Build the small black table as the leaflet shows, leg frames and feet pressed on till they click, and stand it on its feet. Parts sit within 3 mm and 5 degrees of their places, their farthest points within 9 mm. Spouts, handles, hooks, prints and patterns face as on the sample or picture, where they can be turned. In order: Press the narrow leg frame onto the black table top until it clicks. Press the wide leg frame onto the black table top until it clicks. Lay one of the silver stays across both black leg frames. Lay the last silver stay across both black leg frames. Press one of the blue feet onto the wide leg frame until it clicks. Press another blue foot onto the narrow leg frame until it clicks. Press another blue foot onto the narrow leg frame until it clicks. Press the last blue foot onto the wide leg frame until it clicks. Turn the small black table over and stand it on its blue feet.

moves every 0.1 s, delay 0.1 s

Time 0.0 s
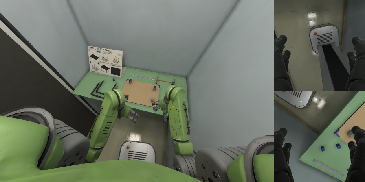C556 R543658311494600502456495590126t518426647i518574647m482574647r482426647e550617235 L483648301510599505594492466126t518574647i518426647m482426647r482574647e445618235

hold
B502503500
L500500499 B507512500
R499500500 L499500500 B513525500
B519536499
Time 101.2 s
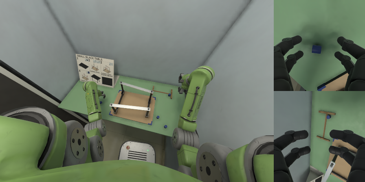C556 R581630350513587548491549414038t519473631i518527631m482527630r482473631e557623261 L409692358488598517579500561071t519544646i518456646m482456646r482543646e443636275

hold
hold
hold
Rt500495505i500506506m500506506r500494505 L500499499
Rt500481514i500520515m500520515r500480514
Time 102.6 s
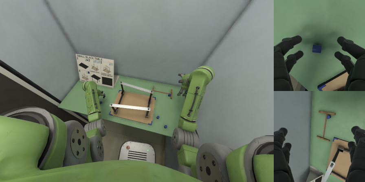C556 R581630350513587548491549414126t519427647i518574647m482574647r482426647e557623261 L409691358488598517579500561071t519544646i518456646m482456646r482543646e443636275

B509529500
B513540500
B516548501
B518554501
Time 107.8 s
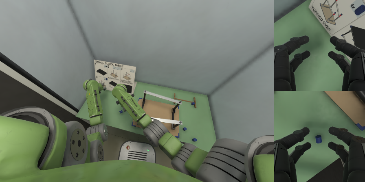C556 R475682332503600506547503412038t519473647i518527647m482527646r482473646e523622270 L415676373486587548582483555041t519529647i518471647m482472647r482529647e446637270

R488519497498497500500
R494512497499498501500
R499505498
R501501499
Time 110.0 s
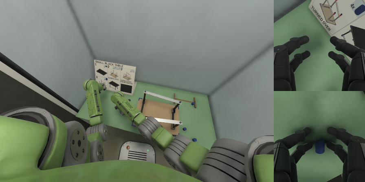C556 R468703331503600502553500415032t519476647i518524647m482522647r482478647e517624274 L415676373486587548582483555041t519529647i518471647m482472647r482529647e446637270

Rm500484494r500516494
Rm500484493r500516493
hold
hold
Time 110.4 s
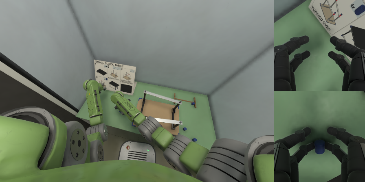C556 R468703331503600502553500415032t519476647i518524647m482517645r482484645e517624274 L415676373486587548582483555041t519529647i518471647m482472647r482529647e446637270

hold
hold
R501494499
R502489499501500500500
R505483500503500499500
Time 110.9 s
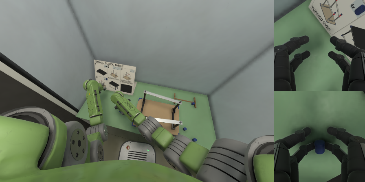C556 R468702331503600502553500415032t519476647i518524647m482517645r482484645e517624274 L415677373486587548582483555041t519529647i518471647m482472647r482529647e446637270

R509479501505500497500
R514478504509499495500
R520480506513499493500
R525482507516499491500e512513481
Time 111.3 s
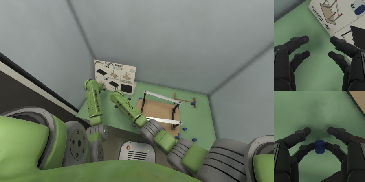C556 R472694333507599510553505416032t519476647i518524647m482517645r482484645e520625270 L415676373486587548582483555041t519529647i518471647m482472647r482529647e446637270

R528483508517498490500
R530484508517497490500
R530483508517497490500
R530482507517496490500
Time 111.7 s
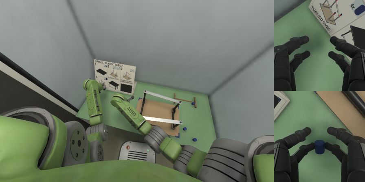C556 R483686337519592533557517420032t519476647i518524647m482517645r482484645e526630262 L415676373486587548582483555041t519529647i518471647m482472647r482529647e446637271

R529481507517496490500
R528480507517495490500
R527479506517494489500
R526478505517494489500
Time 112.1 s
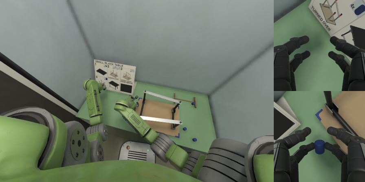C556 R496678341528578556565527429032t519476647i518524647m482517645r482484645e534634253 L415676373486587548582483555041t519529647i518471647m482472647r482529647e446637271

R524477504516494489500
R522476503516493489500
R521475502516493488500
R519476501515492488500
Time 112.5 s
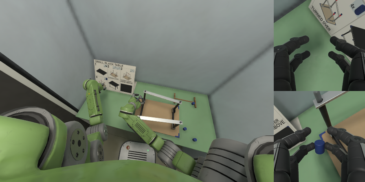C556 R506667344533558575576531443032t519476647i518524647m482517645r482484645e542637245 L415676373486587548582483555041t519529647i518471647m482472647r482529647e446637271

R517477500514492488500
R516477499514492488500
R515478499514491487500
R513479499513491487500
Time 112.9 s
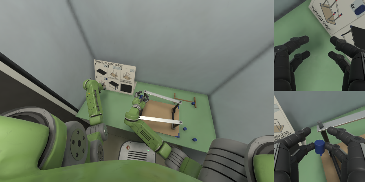C556 R513656345531536588587527458032t519476647i518524647m482517645r482484645e550638237 L415676373486587548582483555041t519529647i518471647m482472647r482529647e446637271

R511481499513491487500
R508483500513491486500
R507486502512491486500
R504488506510492488500
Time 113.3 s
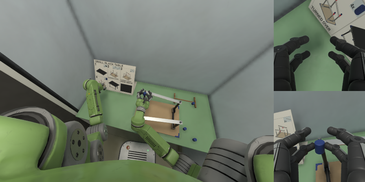C556 R517647346523513596596515475032t519476647i518524647m482517645r482484645e557638231 L415676373486587548582483555041t519529647i518471647m482472647r482529647e446637271

R502490508508493489500
R500494507506495492500
R499497504504496495500
hold
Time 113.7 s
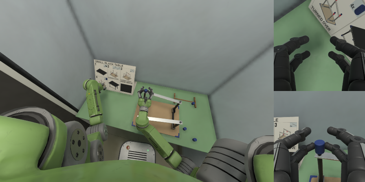C556 R518643349514499599599502486032t519476647i518524647m482517645r482484645e558639228 L415676373486587548582483555041t519529647i518471647m482472647r482529647e446637271

R500499499
hold
hold
R501494499e499493501 L499494496501500499500e500493497
R500489500500501500500 L498487493501501499500
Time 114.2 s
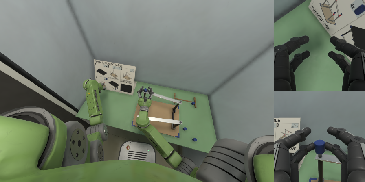C556 R517642349513497599599500487032t519476647i518524647m482517645r482484645e558639227 L415676373486587548582483555041t519529647i518471647m482472647r482529647e446637271

R499486500500504500500 L497475488500501498500
R497487500500508500500 L495466482500502497500
R496491501501514500500 L493455479501502496500
R494498502500518500500 L492450476500503495500
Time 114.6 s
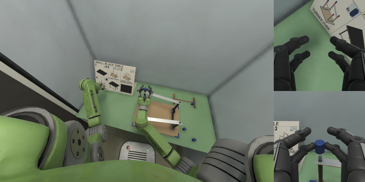C556 R517639350518497598598500482032t519476647i518524647m482517645r482484645e556639230 L413668369489587549582480554041t519529647i518471647m482472647r482529647e445636269

R494502503500520500500 L491447475500503495500
R494504503500520501500 L491448476500503495500
R494505502500520501500 L493453477500502495500
R494505502500520500500 L494458480500502496500
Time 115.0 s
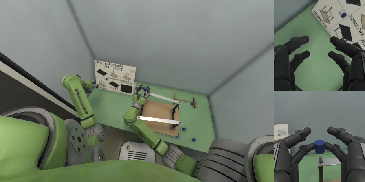C556 R515640351544496590590500456032t519476647i518524647m482517645r482484645e544640243 L410647359497587550583474550041t519529647i518471647m482472647r482529647e443631268

R495505502499520500500e478495518 L496470485e493488504
R496505503499520501500e462488532 L498481490500501498500e495492504
R497506503500521501500 L500490495
R497504503500519500500
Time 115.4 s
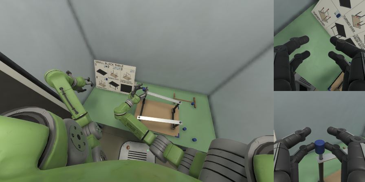C556 R514642352568496574574500432032t519476647i518524647m482517645r482484645e529636256 L408634353501586550582470548041t519529647i518471647m482472647r482529647e441625269

R498503501499513500500
R499500500500509501500
hold
hold
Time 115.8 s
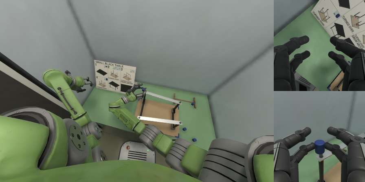C556 R513644352582496558558500418032t519476647i518524647m482517645r482484645e518631265 L408633352502587550582470548041t519529647i518471647m482472647r482529647e441625268

R502500498
hold
hold
hold
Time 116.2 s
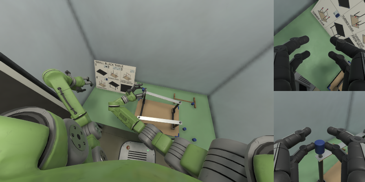C556 R513644352582496557557501418032t519476647i518524647m482517645r482484645e518630266 L408633352502586550582470548041t519529647i518471647m482472647r482529647e440625269

hold
R501500499
hold
R501499499
hold
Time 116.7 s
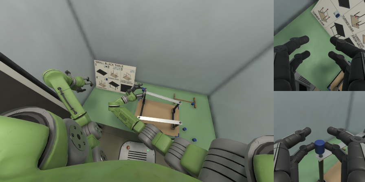C556 R513644352582496557557501418032t519476647i518524647m482517645r482484645e518630266 L408633352502587550582470548041t519529647i518471647m482472647r482529647e441625268

hold
R503501501
R506502503499500500500
R511505505
R513507506499500501500
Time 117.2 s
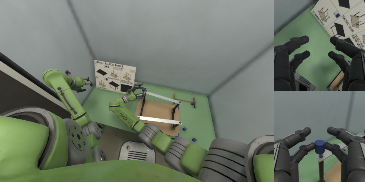C556 R514644353582497557557500418032t519476647i518524647m482517645r482484645e518630267 L408633352502587550582470548041t519529647i518471647m482472647r482529647e441625268

R511508505499500501500
R506508502
R503508500
R501507499
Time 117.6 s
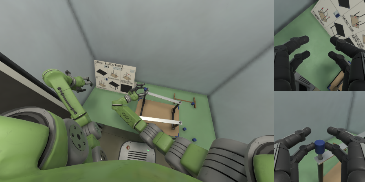C556 R517648356582498557557499418032t519476647i518524647m482517645r482484645e519631267 L408633352502587550582470548041t519529647i518471647m482472647r482529647e440625268

R501506499
R501504499
hold
hold
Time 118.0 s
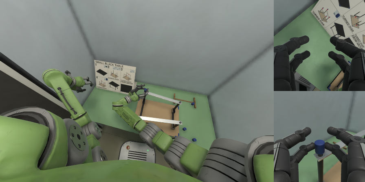C556 R518651356582498557557499418032t519476647i518524647m482517645r482484645e519631268 L408633352502587550582470548041t519529647i518471647m482472647r482529647e441625268

hold
R501502499
R501505499
R501510499499500500500
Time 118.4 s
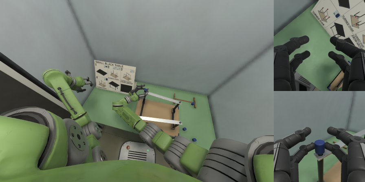C556 R518651356582498557557500418032t519476647i518524647m482517645r482484645e519631268 L408633352502587550582470548041t519529647i518471647m482472647r482529647e440625268

R501514499
R501516499
R501520499
R502518499
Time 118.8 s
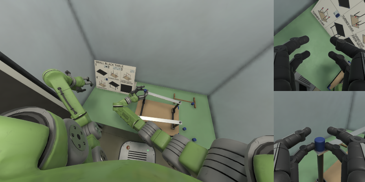C556 R517656356582498557557499418032t519476647i518524647m482517645r482484645e518630270 L408633353502586550582470548041t519529647i518471647m482472647r482529647e440625269

R502516499
hold
hold
hold
R503518499
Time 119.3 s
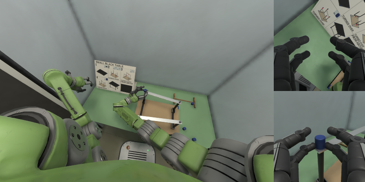C556 R517657357582496557557500418032t519476647i518524647m482518645r482485644e516629273 L408633353502586550582470548041t519529647i518471647m482472647r482529647e440625270

R503520499
R503523499497500502500
R503525499
R504525499
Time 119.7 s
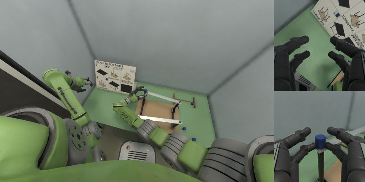C556 R517657358583495556556499417032t519476647i518524647m482519646r482485644e515629274 L408633353502586551582470548041t519529647i518471647m482472647r482529647e440625271

hold
hold
R504523499
R504520498
R504515499
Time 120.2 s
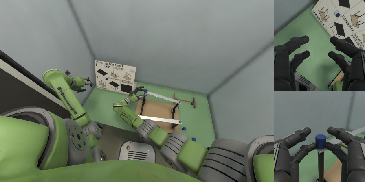C556 R517657358582495556556499417032t519476647i518524647m482519646r482486644e515628274 L408633353502586551582470548041t519529647i518471647m482472647r482529647e440625271

R504510499
R504504498499500503500
R503499498
R503497499
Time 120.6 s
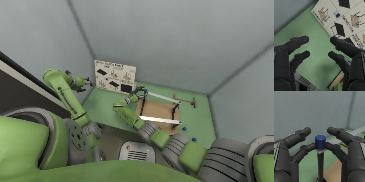C556 R517656356582498557557499418032t519476647i518524647m482518645r482485644e517630271 L408633353502586550582470548041t519529647i518471647m482472647r482529647e441624269

R502496499
hold
hold
hold
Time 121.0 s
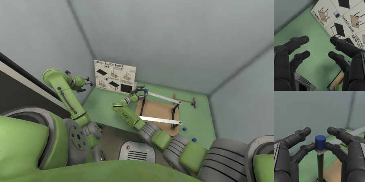C556 R518655356582499557557499418032t519476647i518524647m482518645r482485644e518630269 L408633352502587550582470548041t519529647i518471647m482472647r482529647e440624269

hold
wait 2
R502499498
hold
hold
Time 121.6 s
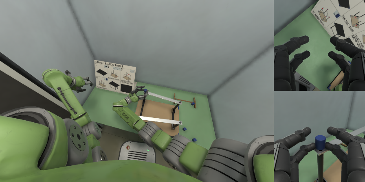C556 R518655356582499557556499417032t519476647i518524647m482517645r482485644e518630269 L408633352502587550582470548041t519529647i518471647m482472647r482529647e441624268

hold
Rm500492497r500508497
Rm500499500r500501500
Rt500499500i500501500m500501500r500499500
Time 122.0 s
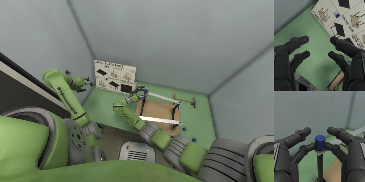C556 R518655356582499557557499417032t519476647i518524647m482517645r482484644e518630269 L408633352502587550582470548041t519529647i518471647m482472647r482529647e441624268

Rt500498500i500502500m500502500r500499500
Rt500497500i500503500m500502500r500499500
Rt500496500i500504500m500503500r500498500
R501498499t500498500i500502500r500497500
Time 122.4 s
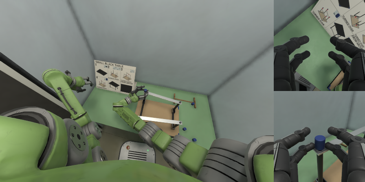C556 R518655356583499556556499417035t519474647i518525647m482519645r482482645e518630269 L408633352502587550582470548041t519529647i518471647m482472647r482529647e441624268

R501495499r500498500
R501492499499500502500m500504501r500495501
R502490499497500505500m500505501r500495501
R503490499494500509500r500495501
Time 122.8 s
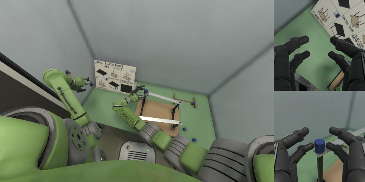C556 R518653356582500557557499418040t519472647i518528647m482522645r482479645e519630268 L408633352502587550582470548041t519529647i518471647m482472647r482529647e441624268

R503492500492500512500r500496501
R503493500490500514500m500502501
R503494501489500516500
R504494501489500517500m500501500
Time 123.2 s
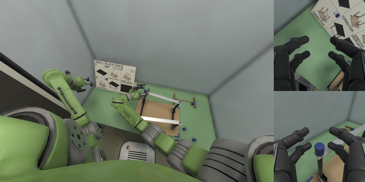C556 R519650356581520555557499418040t519472647i518528647m482526646r482474646e522631266 L408633352502587550582470548041t519529647i518471647m482472647r482529647e440625268

R504494501489500516500r500499500
R504494501489500516500
R504494501489500516500
R504495501489500516500
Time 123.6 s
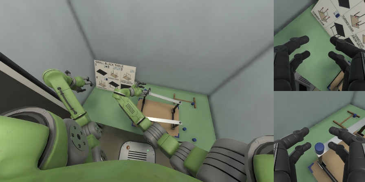C556 R520649357572547550557499418040t519472647i518528647m482527646r482473646e524629267 L408633352502587550582470548041t519529647i518471647m482472647r482529647e440625268

R505495501489500517500
R505495501489500517500
R505495501489500516500
R504495502489500515500
